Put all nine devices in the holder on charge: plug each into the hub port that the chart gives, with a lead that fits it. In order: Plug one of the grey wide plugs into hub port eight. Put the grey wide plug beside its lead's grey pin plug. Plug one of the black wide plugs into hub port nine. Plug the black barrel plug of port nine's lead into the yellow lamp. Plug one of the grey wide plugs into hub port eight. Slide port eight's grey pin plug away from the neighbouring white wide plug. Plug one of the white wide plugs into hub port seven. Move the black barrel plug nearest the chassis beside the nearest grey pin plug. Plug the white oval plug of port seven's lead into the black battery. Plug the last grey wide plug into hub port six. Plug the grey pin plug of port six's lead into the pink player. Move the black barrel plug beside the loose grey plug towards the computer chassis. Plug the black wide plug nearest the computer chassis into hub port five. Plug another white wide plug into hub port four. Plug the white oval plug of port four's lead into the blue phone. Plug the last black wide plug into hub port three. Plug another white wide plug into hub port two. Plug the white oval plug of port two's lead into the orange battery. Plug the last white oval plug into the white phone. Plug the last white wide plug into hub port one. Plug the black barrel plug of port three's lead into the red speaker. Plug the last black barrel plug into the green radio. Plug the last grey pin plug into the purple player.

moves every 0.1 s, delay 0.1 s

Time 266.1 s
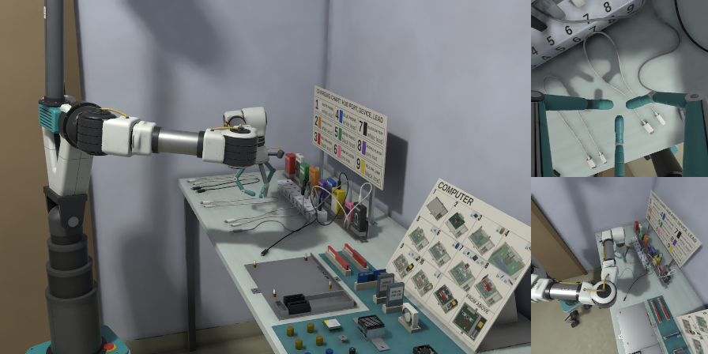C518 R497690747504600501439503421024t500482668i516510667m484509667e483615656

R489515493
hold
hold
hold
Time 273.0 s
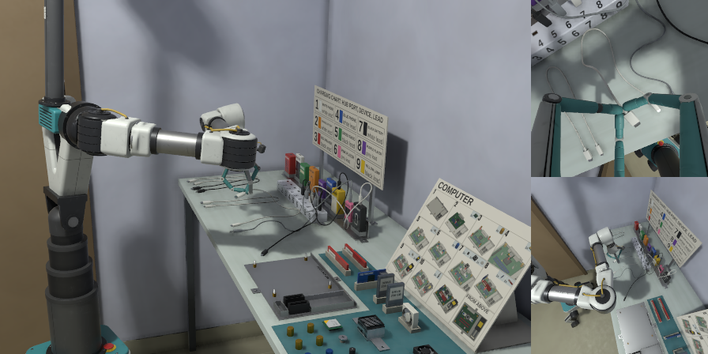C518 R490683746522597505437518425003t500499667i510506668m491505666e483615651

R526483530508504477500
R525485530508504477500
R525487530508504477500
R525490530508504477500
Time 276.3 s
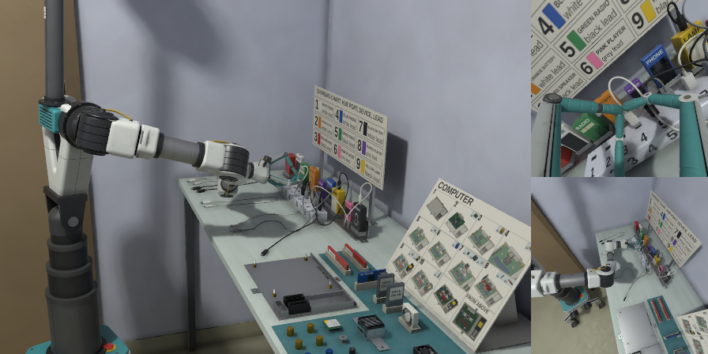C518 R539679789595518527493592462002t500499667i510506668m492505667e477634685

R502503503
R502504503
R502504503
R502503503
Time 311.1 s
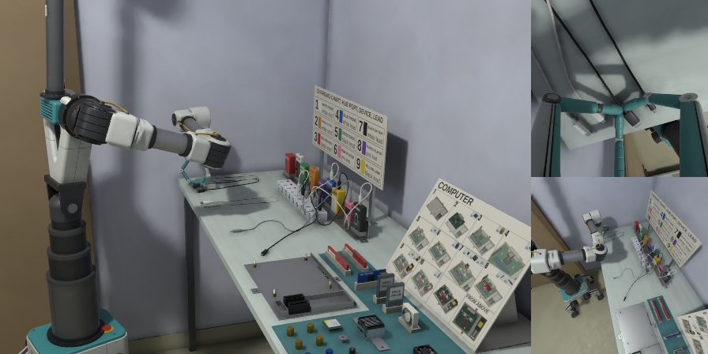C518 R440703820500600500448500414003t500499667i511507668m492504666e460639730

R499480500t500502499i496497498
hold
hold
hold
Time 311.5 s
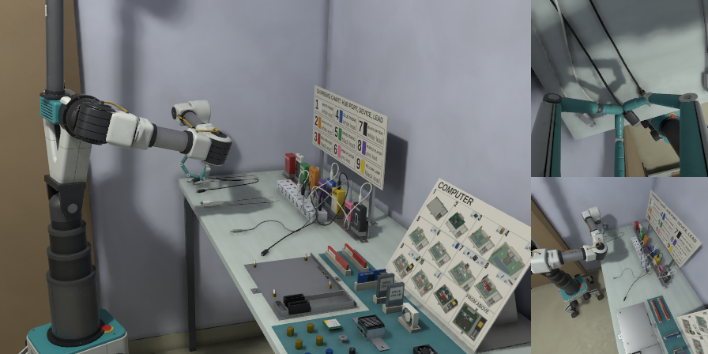C518 R441698820500600500448500414003t500499667i511506668m491505667e460636731

hold
R507487499500501498500
R516474496501501495500
R530464491503503490500
R541462485504505484500e518470479
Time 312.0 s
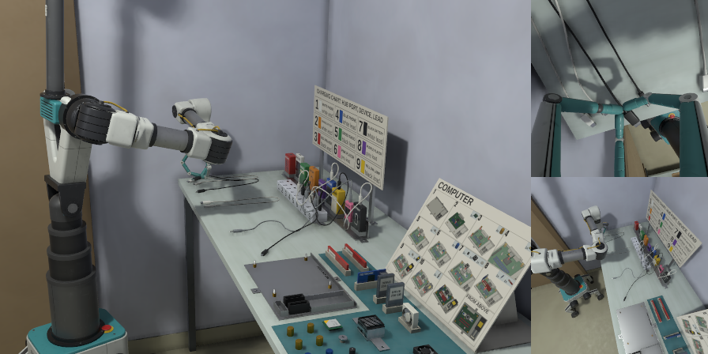C518 R443695820501600500448501415003t500499667i511506668m491505667e461634730

R548467480505507480500e520466474
R550471479506507478500e519469470
R548477478507507477500
R547481479508507477500
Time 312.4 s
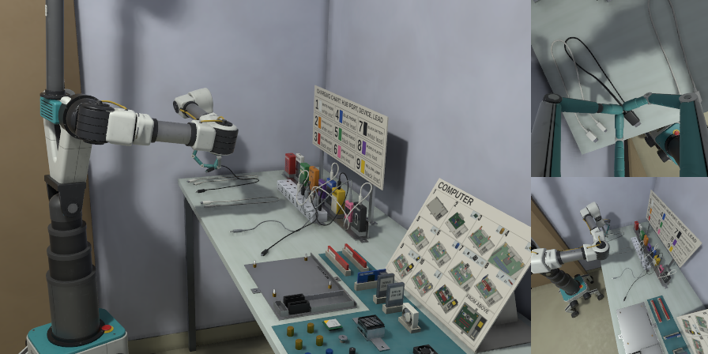C518 R459684814521598505444516419003t500499667i511506668m491505667e467624723

R546484479509507477500
R545486480509507477500
R545487481509506477500
R544488482510506477500
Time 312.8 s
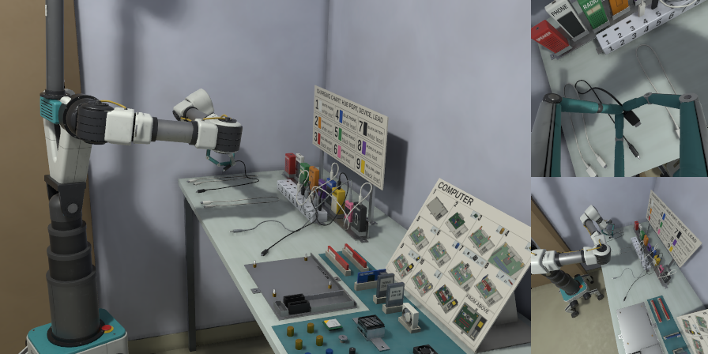C518 R476678808546588511445538426003t500499667i511506668m491505667e471622713

R544490482510506477500
R545492482511506477500
R546493483511505477500
R548495483512505477500
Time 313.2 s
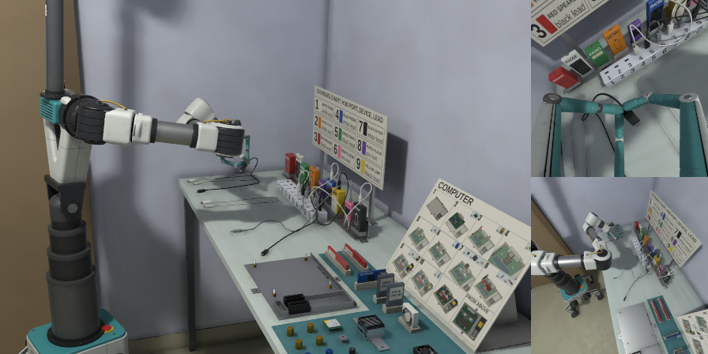C518 R493673802567572516452559435003t500499667i511506668m491505667e473623704

R550496484512504477500e500515471
R553498486512504477500e499518473
R557501488512503477500
R561505492512503478500
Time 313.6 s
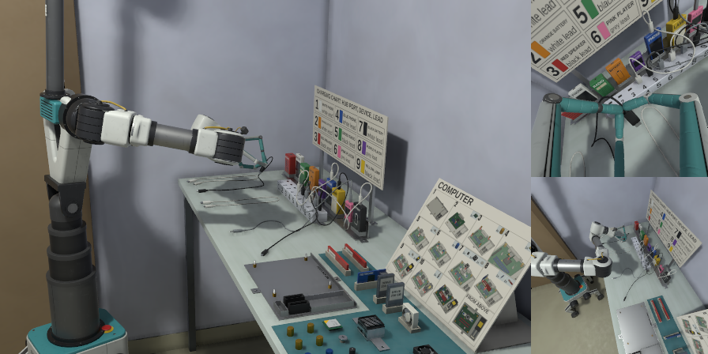C518 R510671797584551520466577446003t500499667i511506668m491505667e473627695

R559511500509501481500
R553515508507500485500t500503498m503499499
R539517514504500490500i495497497
R525514516i494496497
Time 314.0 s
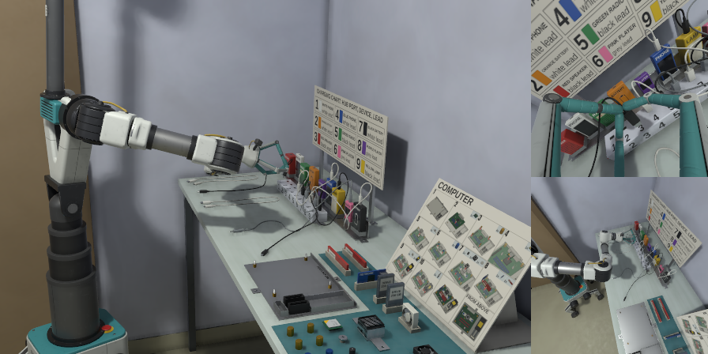C518 R531673796593529522483588456003t500499667i511506668m491505667e472632692

R511509513t500504498m504498498
Rt500502499i496497498m502499499
hold
R499499500
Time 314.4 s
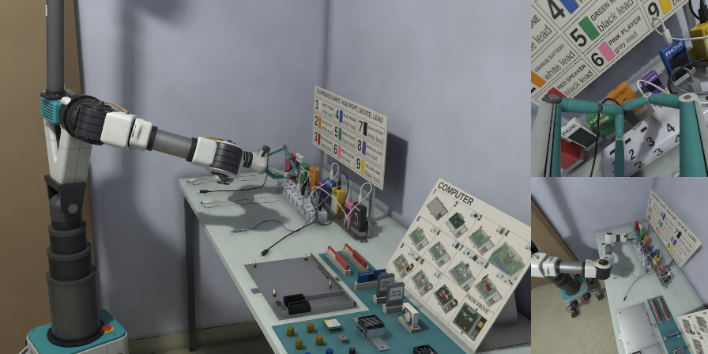C518 R537676800594524523487590458002t500499667i510506668m492505666e471635697

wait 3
R499499499
R498501499501501500500
R498503498502502500500
R497504497503503500500
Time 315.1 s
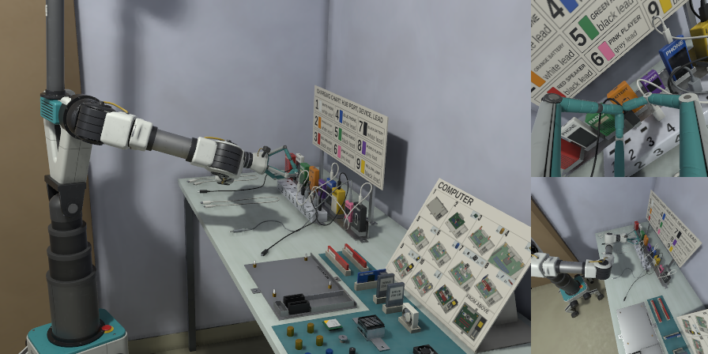C518 R538677800594524523487590458002t500499667i510506668m492505666e471635696

R498505497503503500500
R498505497
R499505499501502500500
R500504501
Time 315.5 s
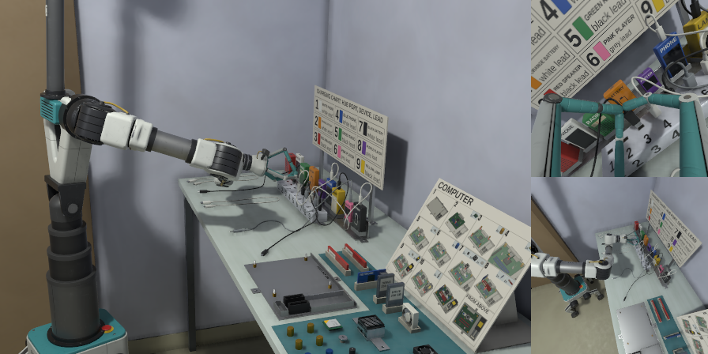C518 R537679799595524521486591461002t500499667i510506668m492505666e470637697

R501504502
R501504502
R502504502
R502504503
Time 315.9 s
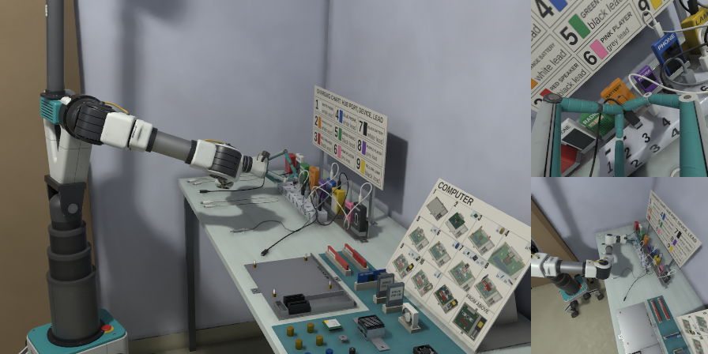C518 R538681799595524520485591462002t500499667i510506668m492505666e470638698

R502503503
R501503502
R501503501
hold
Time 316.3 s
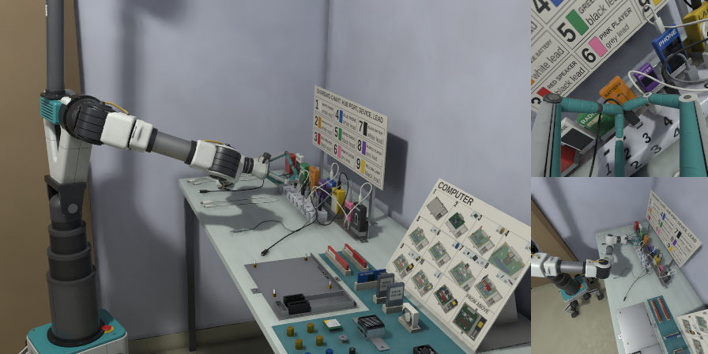C518 R539682800595524520485591462002t500499667i510506668m492505666e469639699

R499502500
R498503500
R498503500
Rt500503498
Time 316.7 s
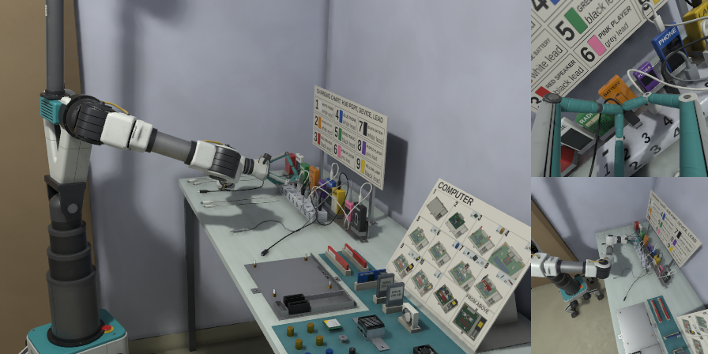C518 R539683800595524520485591462002t500499667i511505668m492504666e469639700

R499502500t500504498i494498497m503499499
hold
Rt500505497i493497496m504499498
hold
hold
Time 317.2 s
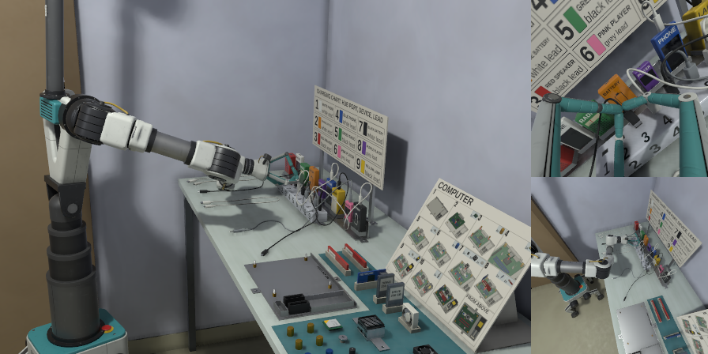C518 R539683800595524520485591462002t500499667i511505668m492504666e469639700

R498502500500501503500
R497502499499503507500
R495502499499504510500e501494505
R494503499498505511500e501493506
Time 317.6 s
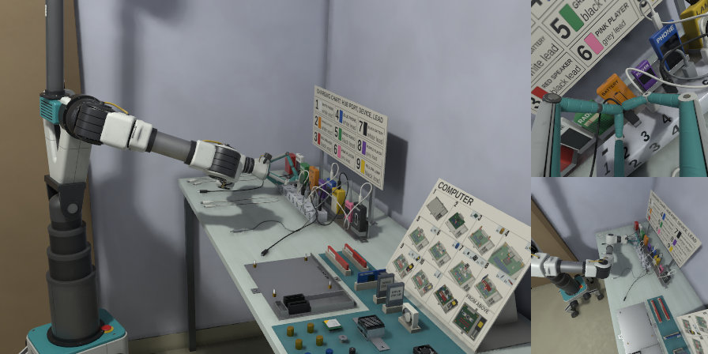C518 R539684800594528518480590462002t500499667i511504668m492503666e469639700

R494503499498505511500
R495503500498505512500
R495504500498505512500
R496505500498505512500
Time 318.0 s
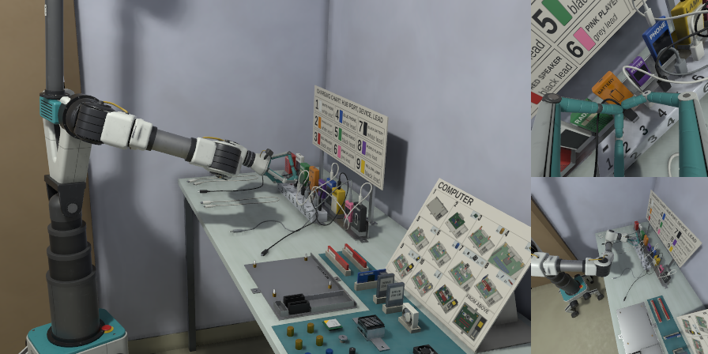C518 R538685799591540512467586462002t500499667i512503668m492504666e469636702

R496506499
R497508499
R497509498
R498511498
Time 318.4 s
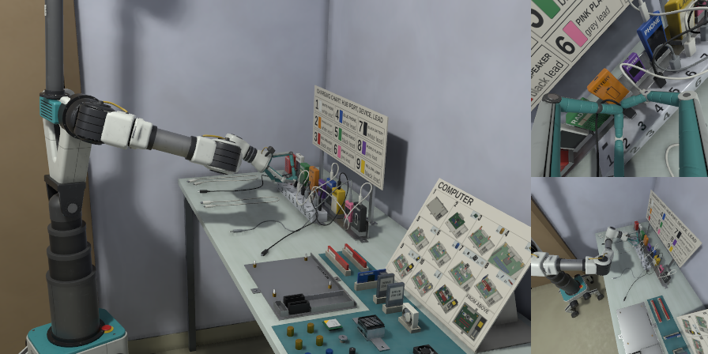C518 R537686799587548509458583462002t500499667i513502668m492503666e470635703

R498512498
R499513498
R499514498
R499514499
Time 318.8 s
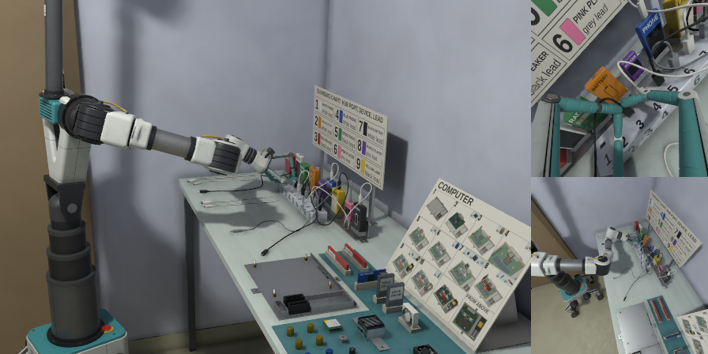C518 R536688799587548508458582462004t500498667i514501668m491502666e469636704

R499511499
hold
hold
R499506499t500504498i492500497m504501499
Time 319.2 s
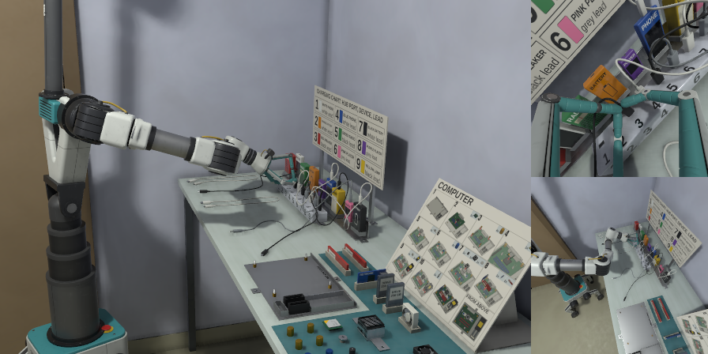C518 R536689799587548509458583462004t500498667i514501668m491502666e469637704

R498501500500500499500t500496499i496502498m500504500
R498500500t500488500i501505499m495507501
Rt500485501i503506500m493508502
Rt500487501i503507500m492509502
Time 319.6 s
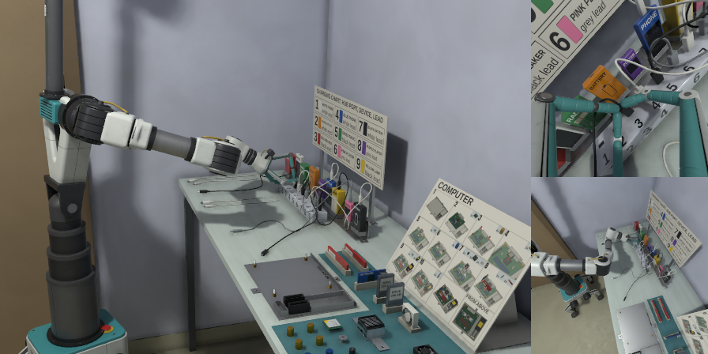C518 R536689799587548509458583463010t500490667i514502667m491502665e469636703

R497500501t500495501i502508501m492509503
R496500501t500499500i501507501m492510503
R495500501i500507501m493510504
R493500501i500502500m493510504
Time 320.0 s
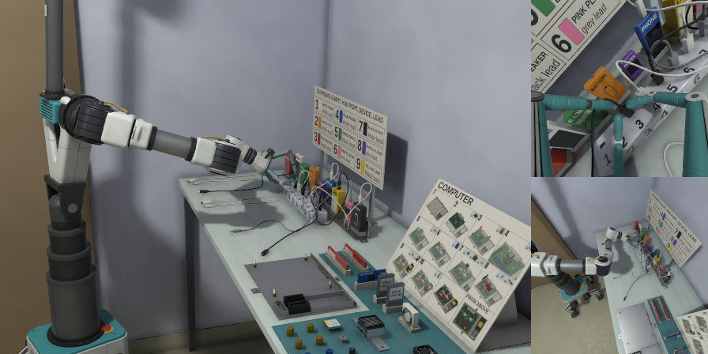C518 R536688799587548509458583463022t500482667i516511668m487505666e469636703

R492499500i499498500m493510504
R490498500
R489497499m494509503
R487496499i500499500
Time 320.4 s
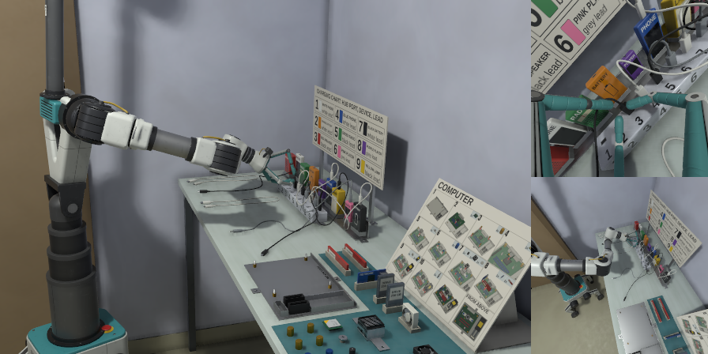C518 R534687799587548509458583463024t500482667i516510668m483509668e469636703

R485494499
R483492498m498505501
R482488499m503497499
R483481499m504494498
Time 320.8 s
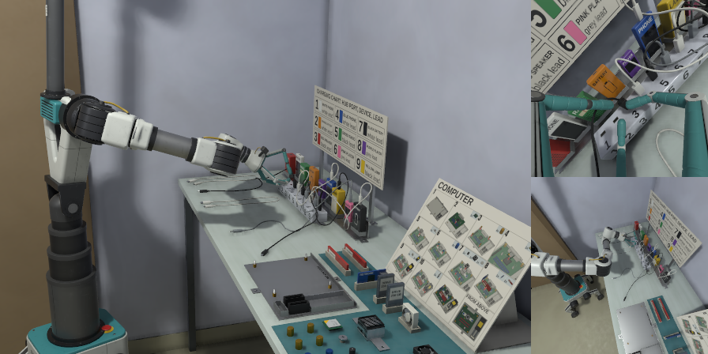C518 R530686798587548509458583462028t500483667i516509668m480516670e469636702

R483474499500500500500m504494498
R480470495499500505500
R474468493498500510500m501498499
R467471491497500515500m501499500e507480492
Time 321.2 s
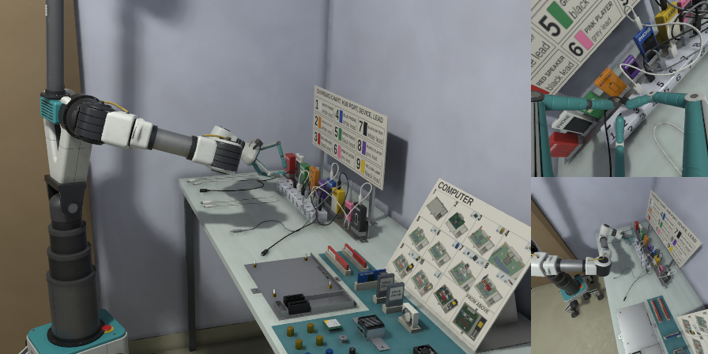C518 R524678798586550509456582462024t500482667i516509668m484510668e470634701

R464480489495499519500
R463489489494498521500
R464495489494498523500
R466500489494497523500
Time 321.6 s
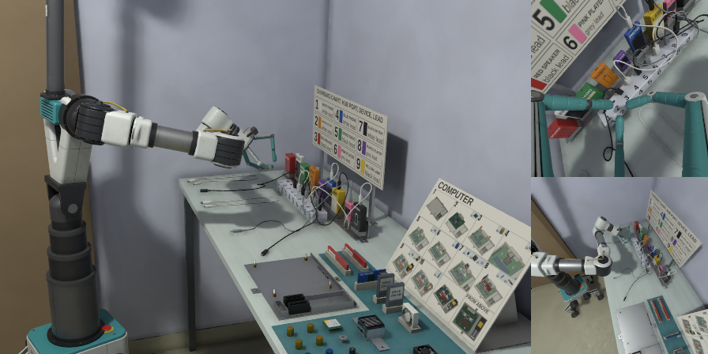C518 R513673794574567508442569458024t500482667i516509668m485509668e472628699

R468503490495497523500
R469506490495497523500
R469507491495496523500
R470509491495496523500
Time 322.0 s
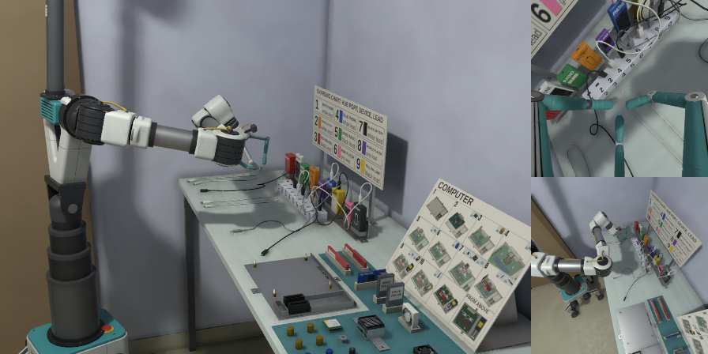C518 R501676791554584506428550452024t500482667i516509668m485509668e473626697

R470511491495495523500
R470513490495496523500
R470514491496495523500
R469517491496495523500
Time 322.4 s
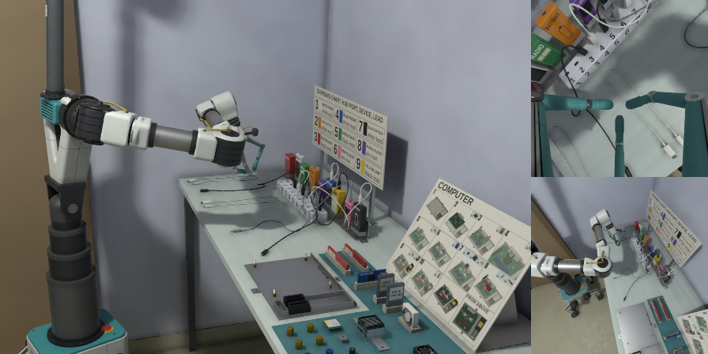C518 R490681787531595503420528446024t500482667i516509668m485509668e473626695

R468520490497495523500
R467525490497495520500
R468527491498495516500
R473526493499497510500
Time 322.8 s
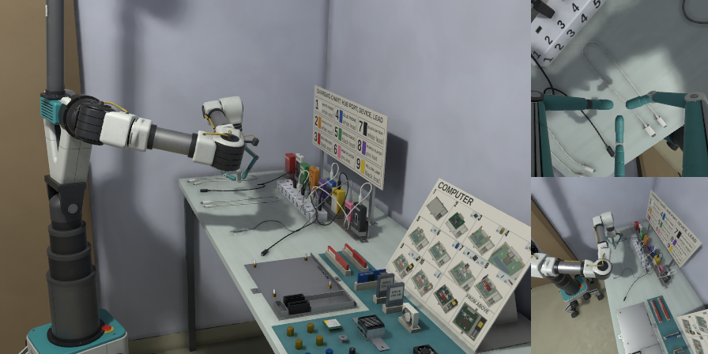C518 R479688784507600501419506441024t500482667i516509668m485509668e473629693

R480521495
R487513497
hold
R497502499
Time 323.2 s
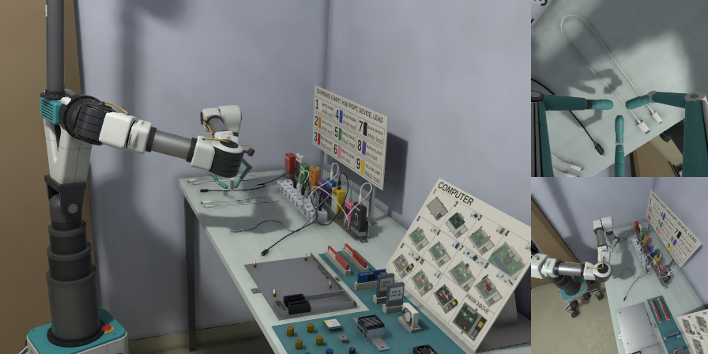C518 R472695783501600500420501439024t500482667i516509668m485509668e472633691

hold
hold
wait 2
Re502491500
Re505478499
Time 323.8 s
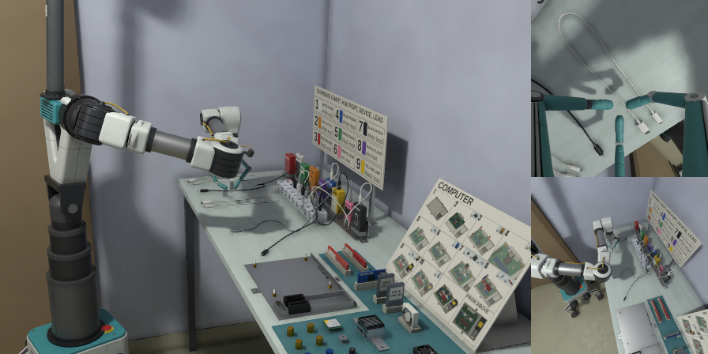C518 R472696782501600500420501439024t500482667i516509668m485509668e471633691

Re508466498
Re509455498
R499498500500500500500e509448499
Re506455501
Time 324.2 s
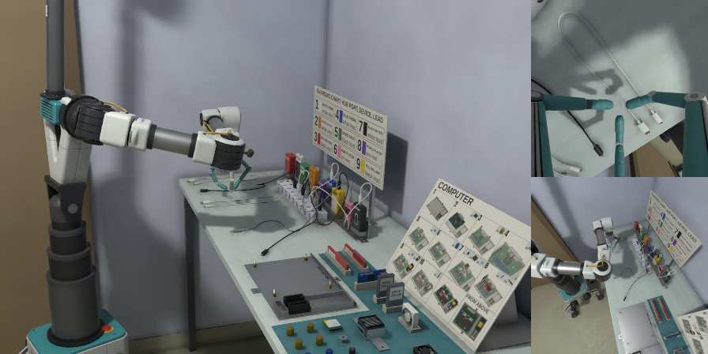C518 R472696782501600500420501439024t500482667i516509668m485509668e473626691

R499499500e504457502
Re502458504
Re501459504
R499498500
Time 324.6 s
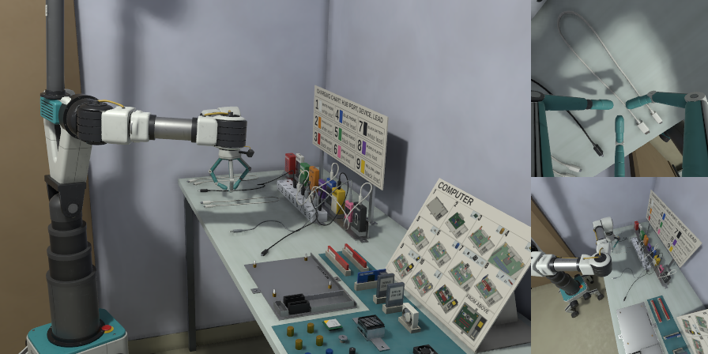C518 R472696782501600500421500439024t500482667i516509668m485509668e475611691

hold
hold
hold
hold
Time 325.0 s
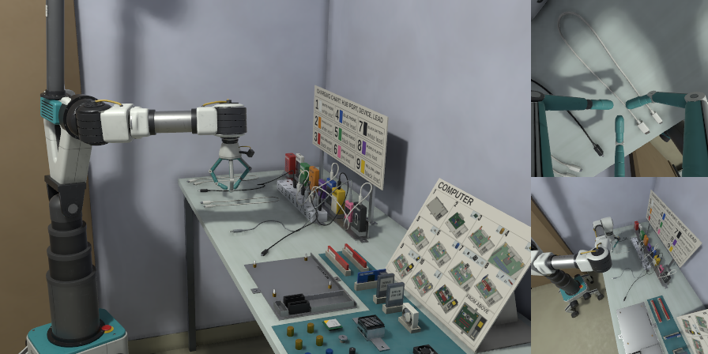C518 R472696782500600500420500439024t500482667i516509668m485509668e475604692

hold
R491501498e500498498
R481503497
R470506495
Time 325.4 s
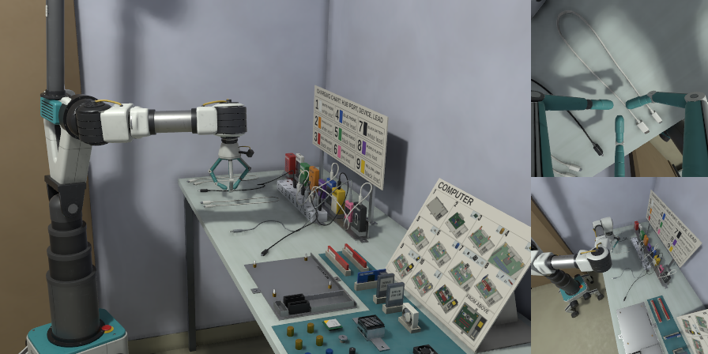C518 R471696782500600500420500439024t500482667i516509668m485509668e475604692

R463510493
R462515493
R466519494
R476520496
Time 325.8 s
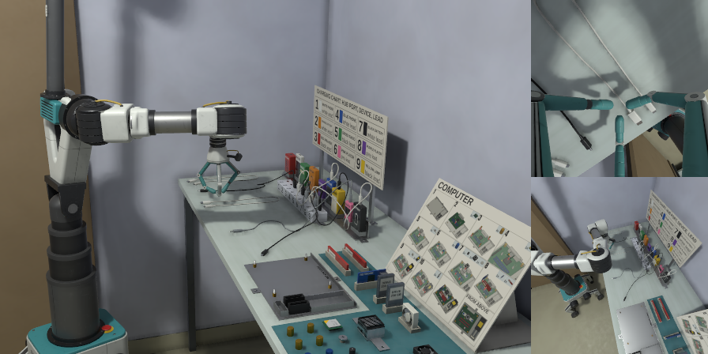C518 R460700780501600500420501439024t500482667i516509668m485509668e475605692

R485519497
R493515499
R496510500
R498506500
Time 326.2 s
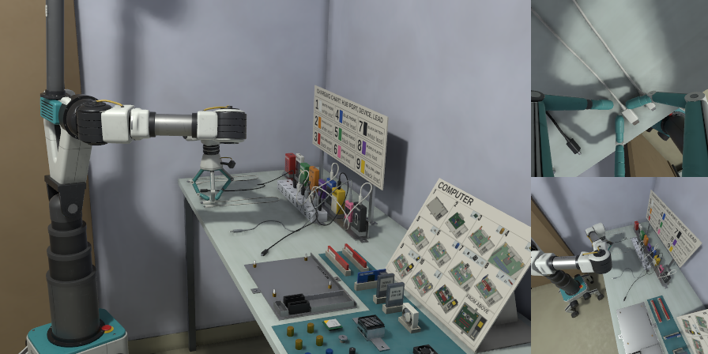C518 R455706779500600500421500439024t500482667i516509668m485509668e475609693

hold
hold
R499500500
hold
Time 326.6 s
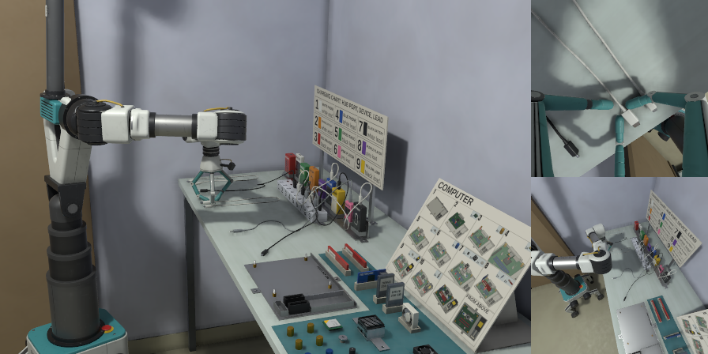C518 R455707779500600500421500439023t500482667i516509667m485509668e475610693

hold
hold
Rt500505501i496498501m504497500
hold
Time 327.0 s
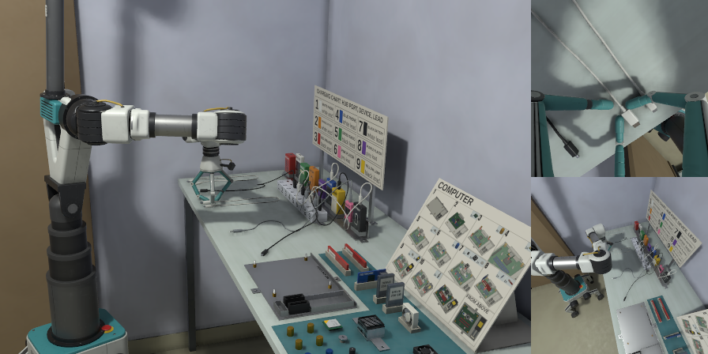C518 R455707779500600500420500439023t500482667i515509667m485509668e475610693

Rt500505500i496498500m504497500
Rt500505500i496497500m505498500
Rt500505500i496497500m501500500
Rt500505500i501500500
